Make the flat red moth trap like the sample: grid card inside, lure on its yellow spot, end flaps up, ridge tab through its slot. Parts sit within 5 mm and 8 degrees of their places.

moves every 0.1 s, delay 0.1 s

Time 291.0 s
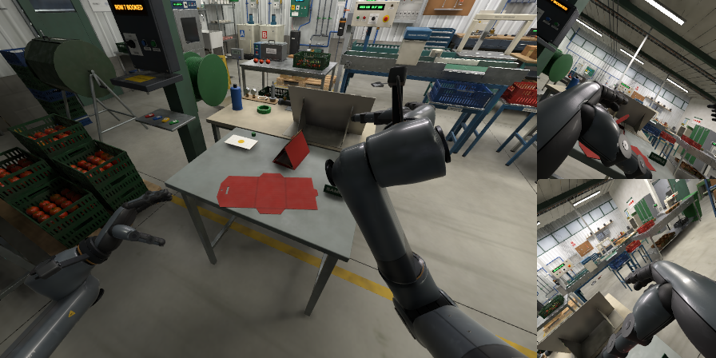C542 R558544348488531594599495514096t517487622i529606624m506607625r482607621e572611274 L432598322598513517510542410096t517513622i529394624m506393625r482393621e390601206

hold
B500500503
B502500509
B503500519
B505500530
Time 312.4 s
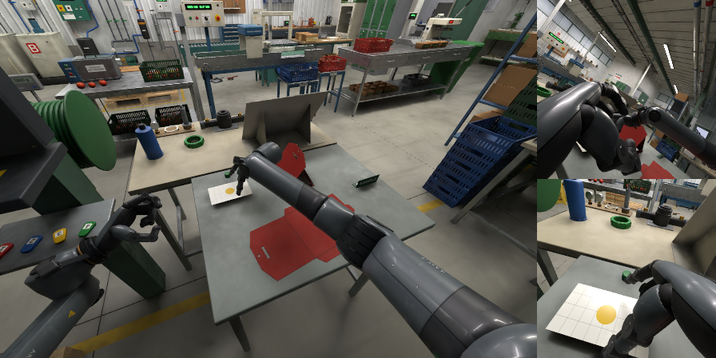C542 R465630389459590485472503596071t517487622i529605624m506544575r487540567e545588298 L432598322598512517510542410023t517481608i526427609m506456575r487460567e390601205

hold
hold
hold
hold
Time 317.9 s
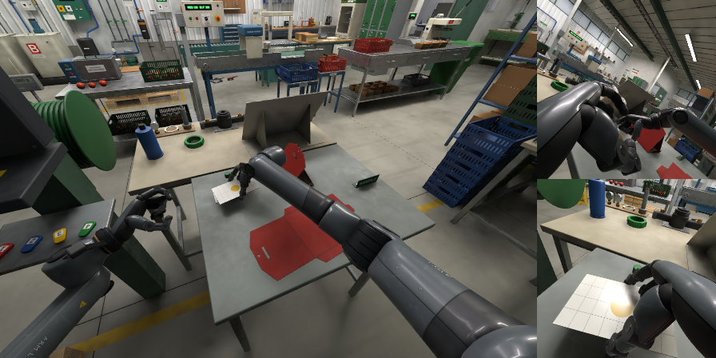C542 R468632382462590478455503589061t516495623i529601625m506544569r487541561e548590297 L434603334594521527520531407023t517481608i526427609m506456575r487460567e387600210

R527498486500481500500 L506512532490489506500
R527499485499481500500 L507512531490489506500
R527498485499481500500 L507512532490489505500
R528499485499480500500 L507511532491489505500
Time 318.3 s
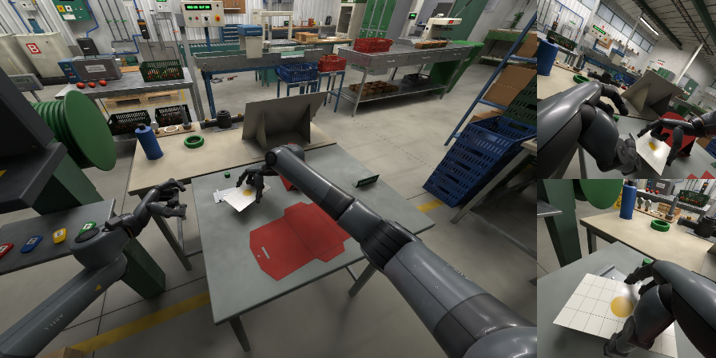C542 R480631375470590469432503573061t516495623i529600625m506544568r487541560e557591297 L437609348586534537532520407023t517481608i526427609m506456575r487460567e381596221

R527499486499480500500 L506511532491489506500
R527499486500481500500 L506512532490489506500e488476542
R527500485500481500500 L506512532490489506500e493478544
R527501484499481500500 L507512531490490506500
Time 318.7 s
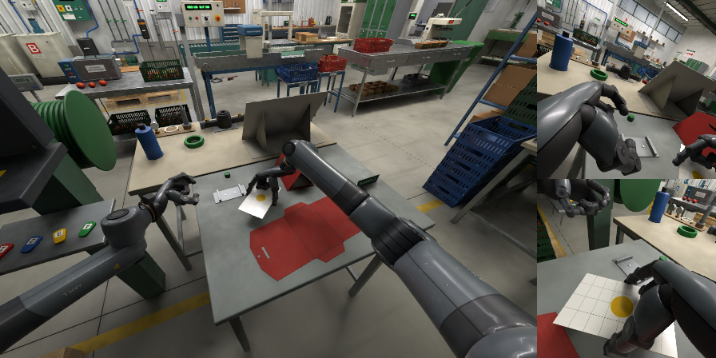C542 R493631369480590462414503551061t516495623i529600625m506544568r487541560e563589297 L440615362577546545546510412023t517481608i526427609m506456575r487460567e375588238

R528501485499481500500 L507512532490489506500
R527501486499481500500 L506512532490489506500
R527502485499481500500 L507512532490489506500
R527502485499481500500 L507512532490489506500
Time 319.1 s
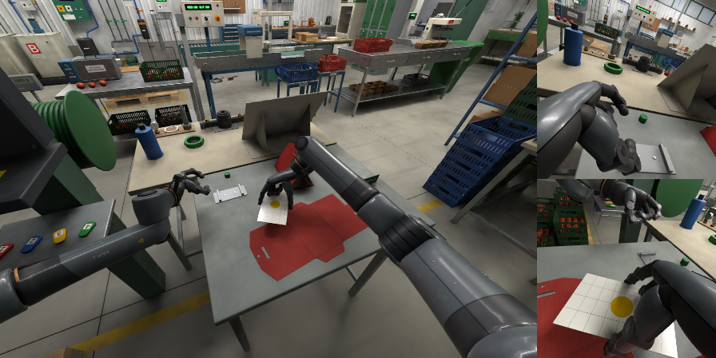C542 R505632362492590457403503525061t516495623i529600625m506544568r487541560e566588297 L442621377565559548559502419023t517481608i526427609m506456575r487460567e376582257

R527503485499481500500 L508511532490490505500e520501540
R527503484500481500500e508494502 L508511532490490505500
R527503484500481500500 L507512532490489506500
R527503484499481500500 L508512532490489506500
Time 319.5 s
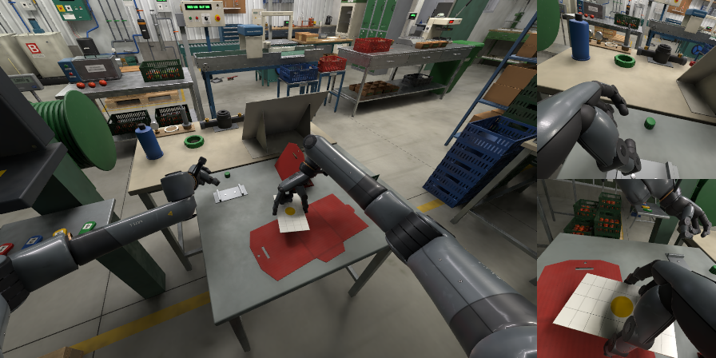C542 R517633355504590457400503497061t516495623i529600625m506544568r487541560e569586297 L445626391552571548571496430023t517481608i526427609m506456575r487460567e385582274

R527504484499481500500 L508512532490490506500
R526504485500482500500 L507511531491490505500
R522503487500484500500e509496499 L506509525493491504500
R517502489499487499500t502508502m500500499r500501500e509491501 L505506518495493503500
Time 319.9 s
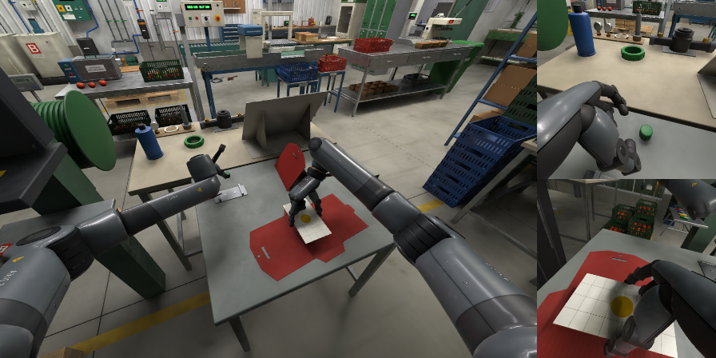C542 R529634348515590460405502469061t516495623i529600625m506544568r487541560e573585296 L447632405539581544581492442023t517481608i526427609m506456575r487460567e401584290

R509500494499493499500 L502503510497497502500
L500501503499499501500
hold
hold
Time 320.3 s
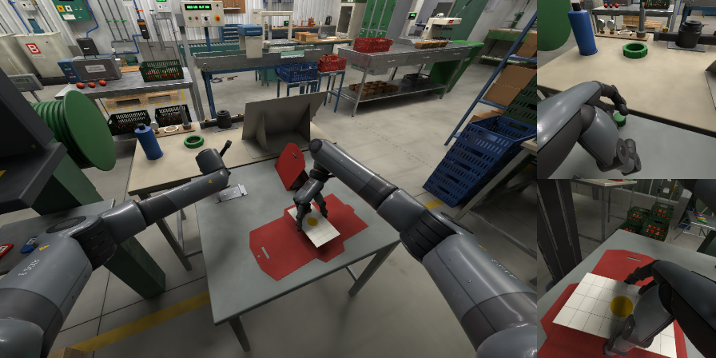C542 R532635346519590461408503461061t517494623i529600625m506544567r487541560e575583296 L448633409534584542584492446023t517481608i526427609m506456575r487460567e409584295

hold
hold
R501506500e500498501 L485500500
R502512501e498496503 L471500501
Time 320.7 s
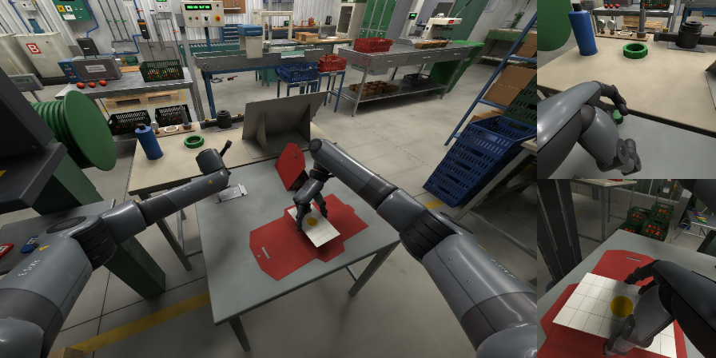C542 R532635346519590460408503461061t517494624i529600625m506544567r487541560e575583296 L447633409535584542584493446023t517481608i526427609m506456575r487460567e409584295

R501513502e497497502 L465500502
R500510501 L468500501
R500506500 L480500500e491495496
hold
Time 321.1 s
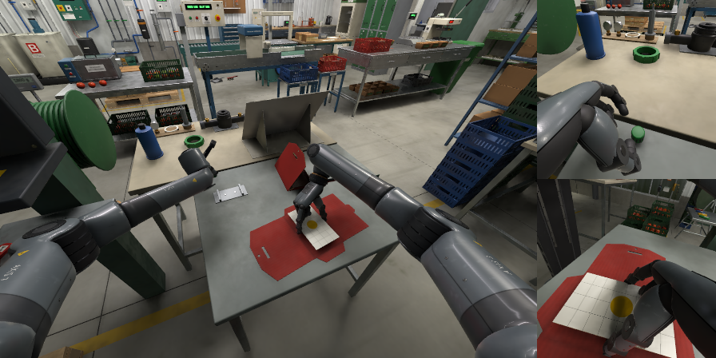C542 R533640347520590460408503461061t517494624i529600625m506544567r487541560e574582297 L434633409535584542584492446023t517481608i526427609m506456575r487460567e404582292

L500499500
hold
hold
hold
Rt500504501i500496501
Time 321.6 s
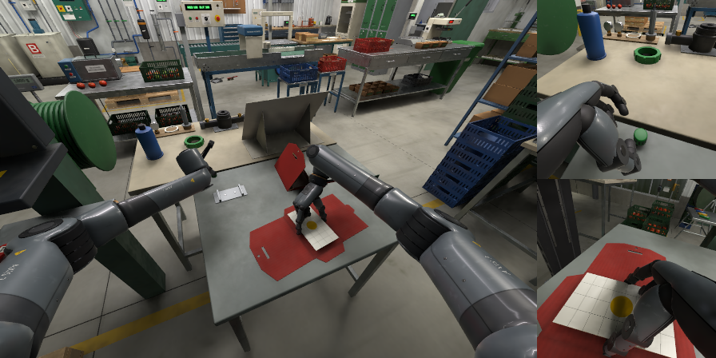C542 R533640347520590460408503461061t517494624i529600625m506544567r487541560e573582297 L433634409535584542584493446023t517481608i526427609m506456575r487460567e403582292

Rt501500500i500499500
Rt500499500i500501500
Rt500499500i500502500
Rt500498500i500502500
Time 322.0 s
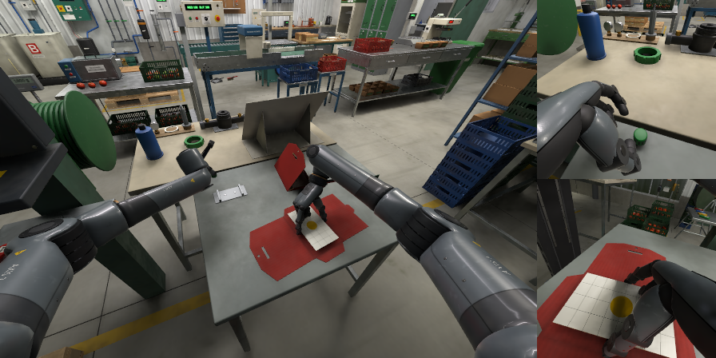C542 R533640347520590460408503461064t517493623i529602624m506544567r487541560e573582297 L433634409534584542584493446023t517481608i526427609m506456575r487460567e403582292

Rt500498500i500502500
Rt500495498i500503499m500500503r500499503
Rt500496499m500500505r500499505
Rm500500506r500499505
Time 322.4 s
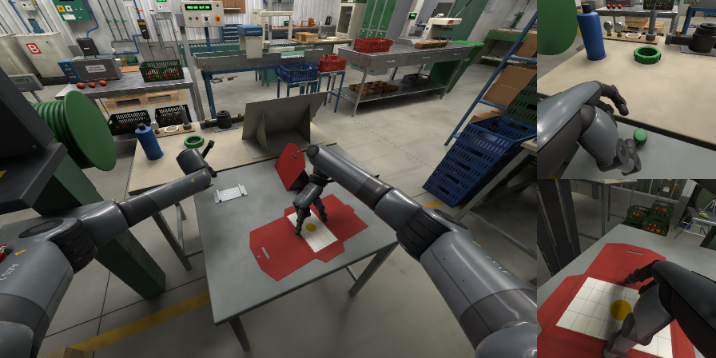C542 R533640347520590460408503461069t517489622i529605624m506544568r487541561e573582297 L433634409535584542584493446023t517481608i526427609m506456575r487460567e403582292

Ri500501500m500500505r500500504
hold
hold
R500493500 L500500500
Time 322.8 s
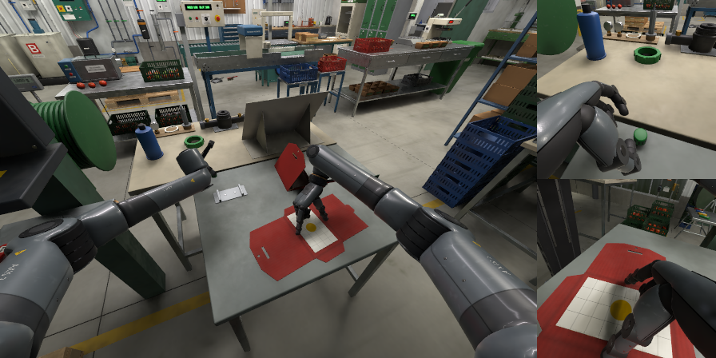C542 R533640347520590460408503461071t517487622i529605624m506544574r487540566e573582297 L433634409535584542584493446023t517481608i526427609m506456575r487460567e403582292

R501482500500501500500 L501502501
R503478501500505500500 L501503501
R506484502499512500500 L501503501
R508491503498516501500 L501503501
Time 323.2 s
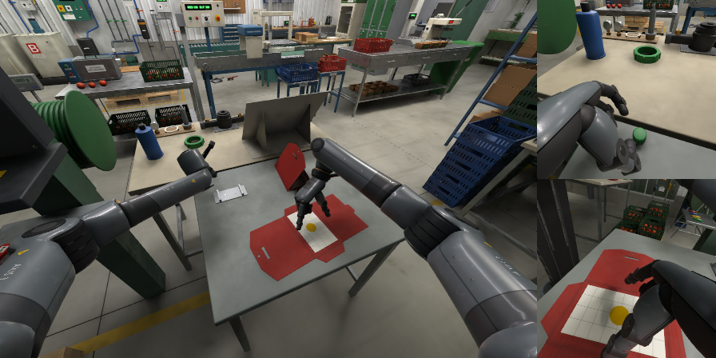C542 R533633347517590459406503466071t517487622i529605624m506544574r487541566e577581297 L433635410535584542584493446023t517481608i526427609m506456575r487460567e403582292

R509497503497518501500 L502503502
R509500504497518501500 L502504502
R508501504498518500500 L502505502
R508501503498518500500 L501504501
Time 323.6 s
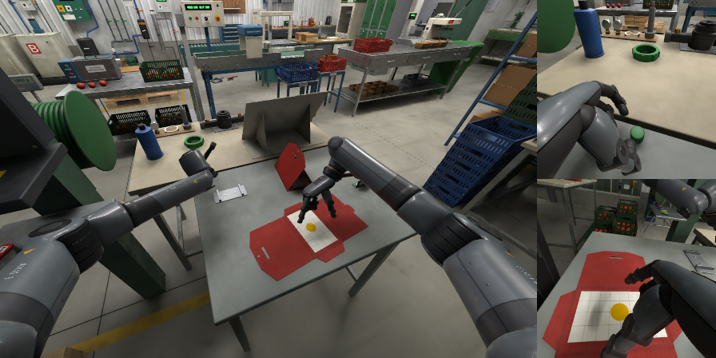C542 R537632349504588453400501493071t517487622i529605624m506544574r487541566e583582293 L434636411535584542584493446023t517481608i526427609m506456575r487460567e405583293

R509501503498517501500 L501503501
R509501502498517501500 L502504502
R508501503498518500500 L502504502
R508501503498518500500 L502503501
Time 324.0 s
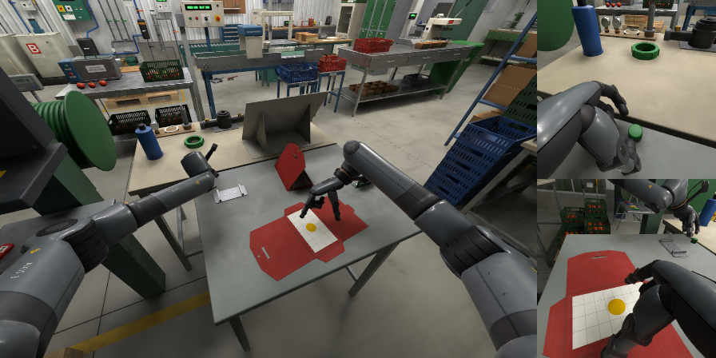C542 R540633350491587451402501519071t517487622i529605624m506544574r487541566e590584288 L435638411535584542584492446023t517481608i526427609m506456575r487460567e406584294

R509501503498518501500e518500485 L501503501
R509501502498518501500 L501503501
R508501502498517500500 L501502502
R508501502498517500500 L501502502
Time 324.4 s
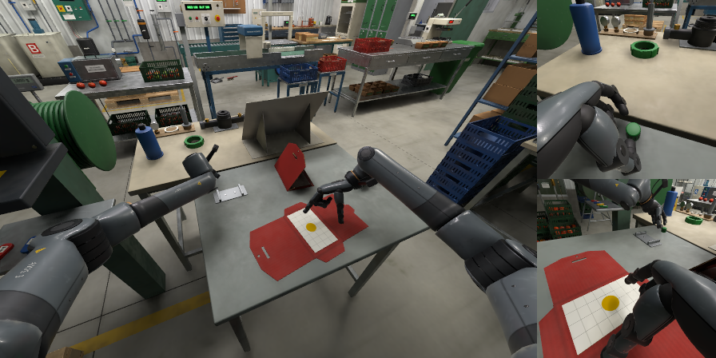C542 R543633351477585452411501545071t517487622i529605624m506544574r487541566e598584281 L435639412535584542584493446023t517481608i526427609m506456575r487460567e408584294

R508501502498518501500 L501503501
R508501502498518501500 L501503500
R508501502498518500500 L501503501
R508501502498518500500 L501503501
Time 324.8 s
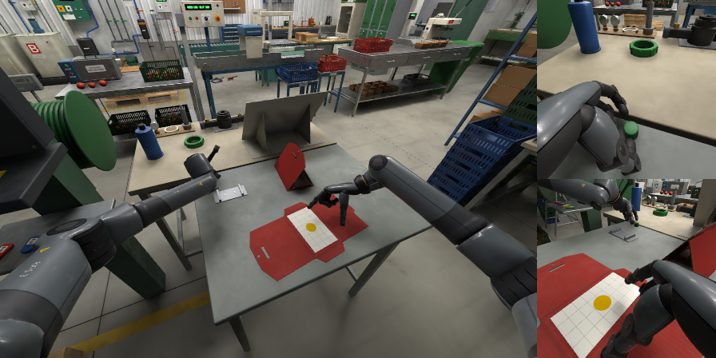C542 R546633353464583458426502568071t517487622i529605624m506544574r487541566e604585273 L436641413535584542584493446023t517481608i526427609m506456575r487460567e409585295

R508501502498517501500 L501502501
R508502502498517501500 L501502501
R508503502497518500500 L501503502
R507507501498515500500 L501503501
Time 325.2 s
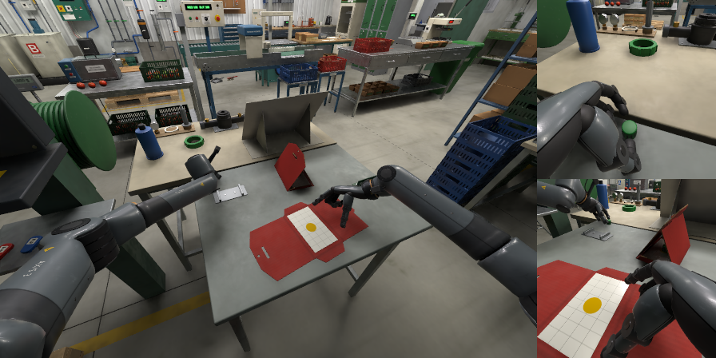C542 R549634354453582466447505585071t517487622i529605624m506544574r487541566e609585266 L436642413535584542584493446023t517481608i526427609m506456575r487460567e410585295

R505513501499511500500 L501502501
R502513500499506500500 L500502501
R501506500500502500500
Re502497500
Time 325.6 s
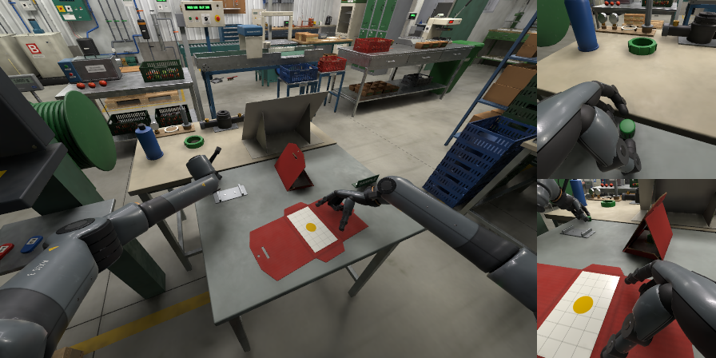C542 R551638354449581471459507591071t517487622i529605624m506544574r487541566e611585261 L437643414534584542584493446023t517481608i526427609m506456575r487460567e411585296

hold
R500500500500500500500
hold
L500500500t500494500i499506500
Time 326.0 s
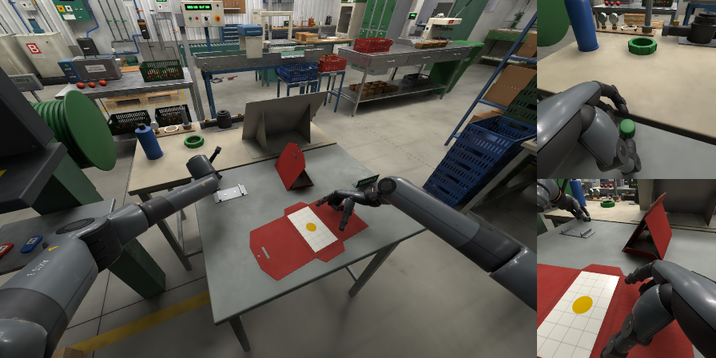C542 R551638355448581472460506591071t517487622i529605624m506544574r487541566e612584261 L437643414535584542584493446023t517481608i526427609m506456575r487460567e411585296

Lt500489500i499511500
Lt500489500i499512500
Lt500492500i499511500
Lt500499500i500501500
